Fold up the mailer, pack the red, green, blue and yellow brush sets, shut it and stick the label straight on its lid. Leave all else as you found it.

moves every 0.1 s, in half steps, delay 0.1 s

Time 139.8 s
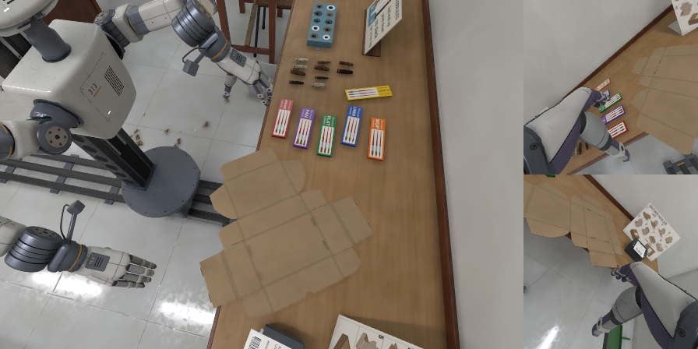C565 R408682269500600500598500481096t515488623i521606624m504606625r487607622l472604602e320590297 L485642374500600500402500520096t515512623i521394624m504394625r487393622l472396602e446626456

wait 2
R504500500501500497500
R510500497501498495500
R518500494503496489500
R524500493504496484500e487530475
R530500492504494479500e486538469
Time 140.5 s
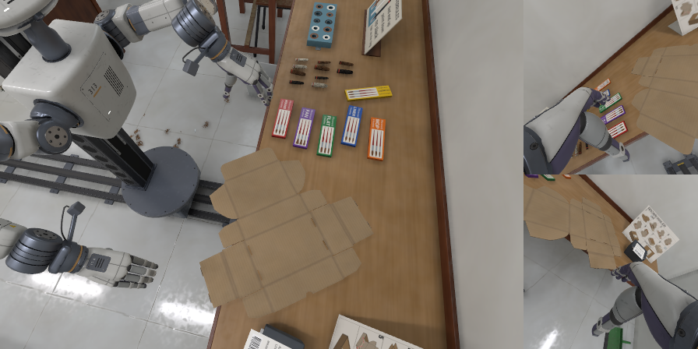C565 R410682269503600500598497482096t515488623i521606624m504606625r487607622l472604602e318592294 L485642375500600500402500520096t515512623i521394624m504394625r487393622l472396602e446626456

R537500488505494476500e487548461
R545500485506494471500e485560455
R551502484507494468500e488570452
R559502482506496466500e490580448
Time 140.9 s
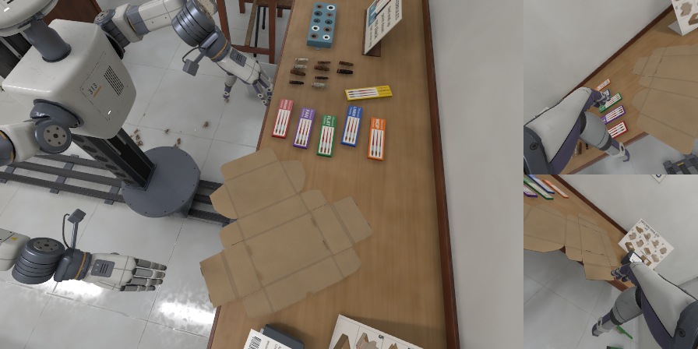C565 R417682267519598504597482485096t515488623i521606624m504606625r487607622l472604602e316601288 L485642375500600500402500520096t515512623i521394624m504394625r487393622l472396602e446626456

R566504482505496465500e495592445
R571506483504498463500e505600446
R577508485502500464500e513606448
R583510488501502467500e524612451
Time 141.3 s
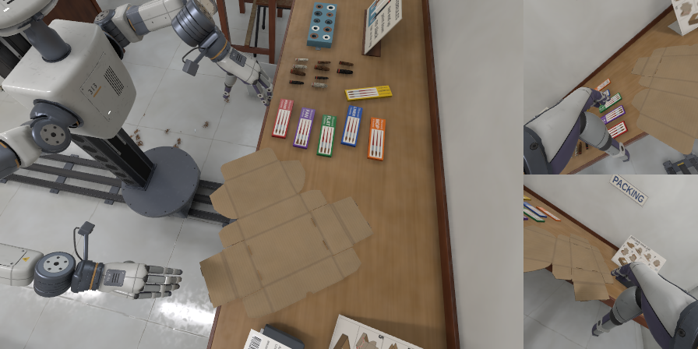C565 R430682264541591509591461487096t515488623i521606624m504606625r487607622l472604602e315617277 L485642374500600500402500520096t515512623i521394624m504394625r487393622l472396602e446626456

R591512493501502467500e536614455
R596516501502502468500
R604518511501502474500
R609518524501502478500
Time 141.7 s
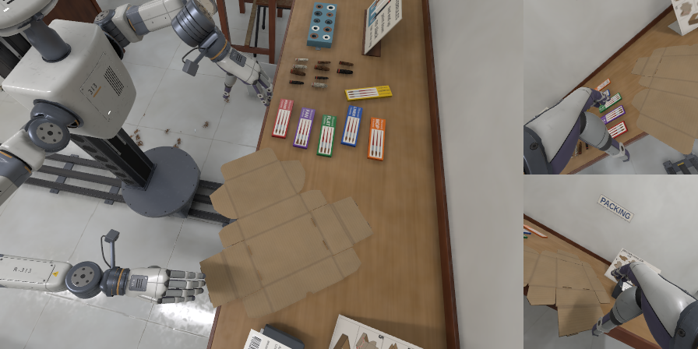C565 R448684262560580509580442485096t515488623i521606624m504606625r487607622l472604602e321639269 L485642374500600500402500520096t515512623i521394624m504394625r487393622l472396602e446626456

R614520535501500483500
R616516550499498487500e596594494
R621510568497496490500e609586503
R618510581497494495500e614574512
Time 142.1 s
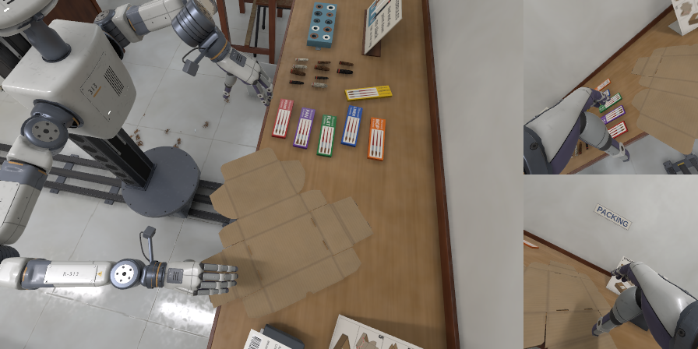C565 R469687268569571510572432485096t515488623i521606624m504606625r487607622l472604602e338658265 L485642374500600500402500520096t515512623i521394624m504394625r487393622l472396602e446626456

R617506596495490496500e616562520
R610500604493486500500e614550528
R602496614491484501500e613538533
R591490618491482501500e607532539
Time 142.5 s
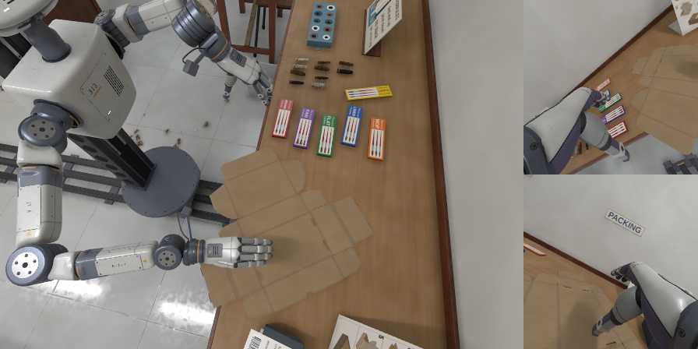C565 R492689286570570513571431491096t515488623i521606624m504606625r487607622l472604602e360670269 L485642374500600500402500520096t515512623i521394624m504394625r487393622l472396602e446626456

R578484621491480501500e599522541
R569480620489480502500e590512542
R558478617488480500500e583502542
R548480609488480500500e573498541
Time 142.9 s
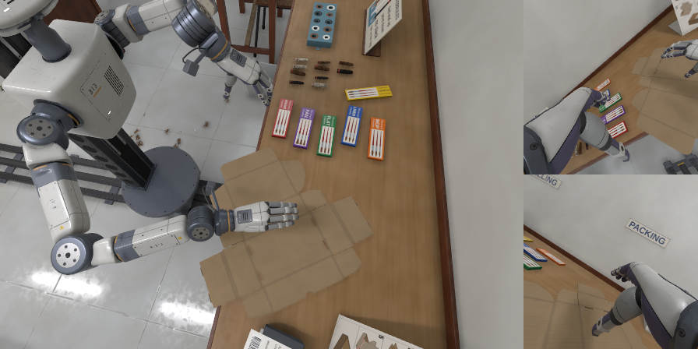C565 R508686309567572518573431504096t515488623i521606624m504606625r487607622l472604602e379675276 L485642374500600500402500520096t515512623i521394624m504394625r487393622l472396602e446626455

R539480598489482502500e563498540
R529482585491484501500
R521484571493486500500
R514488552495490499500
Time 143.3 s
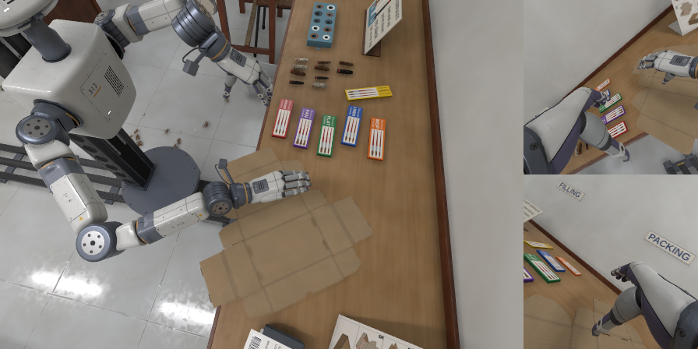C565 R516683329564574520572433518096t515488623i521606624m504606625r487607622l472604602e392674284 L485642375500600500402500520096t515512623i521394624m504394625r487393622l472396602e446626456

R509490534496494500500
R505494516
R501498506500498500500
Re499508503
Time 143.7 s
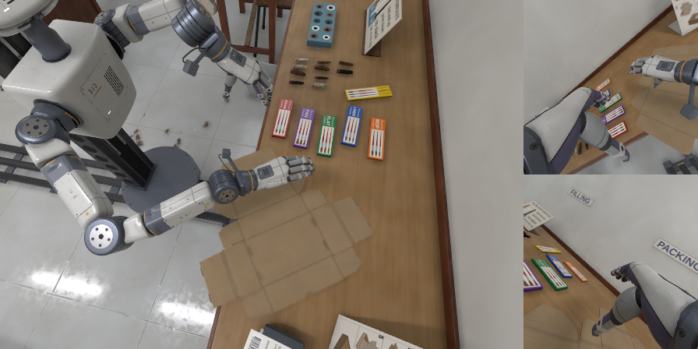C565 R518681336563575521571433524096t515488623i521606624m504606625r487607622l472604602e396672287 L485642375500600500402500520096t515512623i521394624m504394625r487393622l472396602e446626456

hold
hold
B501500500
B507500497
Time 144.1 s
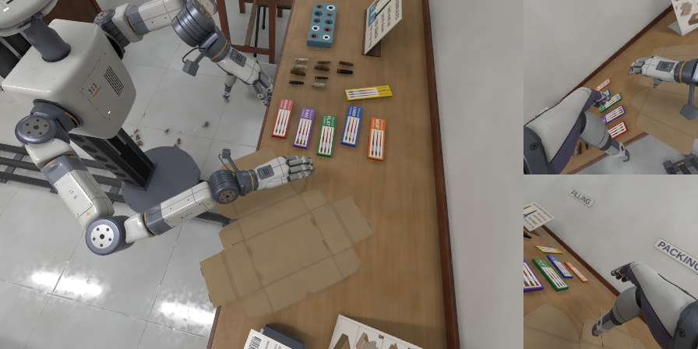C565 R518681336563574522570433524096t515488623i521606624m504606625r487607622l472604602e396673287 L485642374500600500402500520096t515512623i521394624m504394625r487393622l472396602e446626456

B519500491
B534500484
B546501479
B555502475
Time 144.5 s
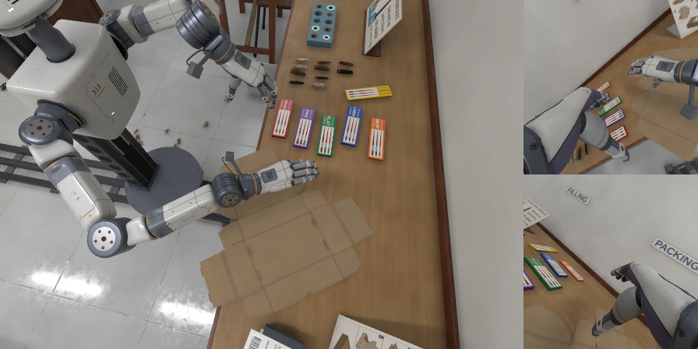C565 R522680331564574520571433522096t515488623i521606624m504606625r487607622l472604602e401673284 L490642370501600500402501522096t515512623i521394624m504394625r487393622l472396602e455626451

B561502473
B563504472
B560506472
B556506474
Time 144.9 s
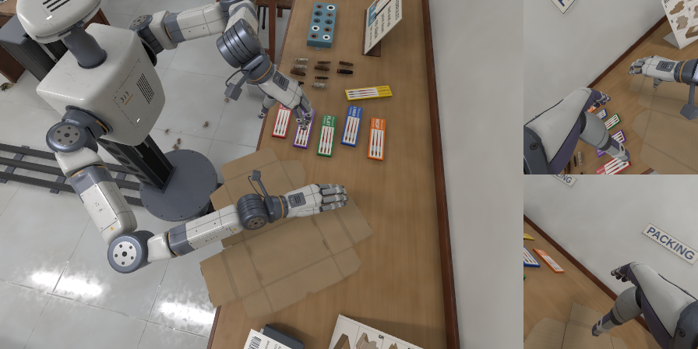C565 R541681312565574515572433517096t515488623i521606624m504606625r487607622l472604602e415673275 L512642353500600500404500529096t515512623i521394624m504394625r487393622l472396602e482626438

B547505478
B536505483
B522504489
B510502495
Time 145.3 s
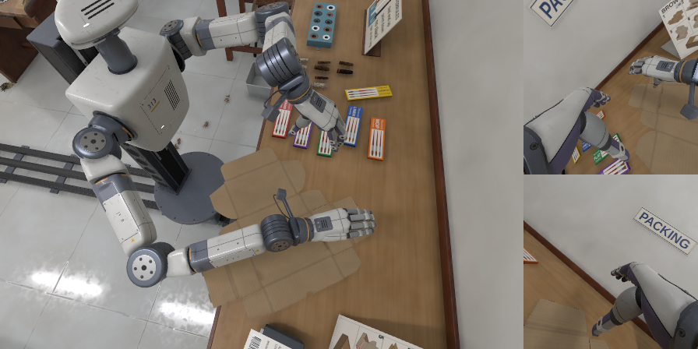C565 R556682297566575511574433512096t515488623i521606624m504606625r487607622l472604602e427673269 L530643340500600500407499536096t515512623i521394624m504394625r487393622l472396602e505626426

hold
hold
hold
hold
